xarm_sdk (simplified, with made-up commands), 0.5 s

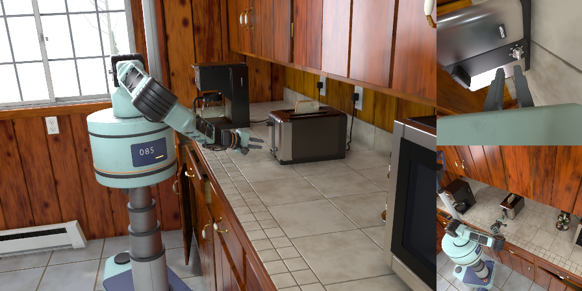R 338 418 69, 22 94 -27, -13 -25 -96, 15. Camera 1485 -565 546, -80 53 -30, 57 82 -5
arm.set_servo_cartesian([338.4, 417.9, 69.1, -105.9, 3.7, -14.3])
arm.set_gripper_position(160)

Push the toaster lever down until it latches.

arm.set_servo_cartesian([344.0, 430.6, 171.0, -121.0, 0.1, -18.7])
arm.set_gripper_position(0)
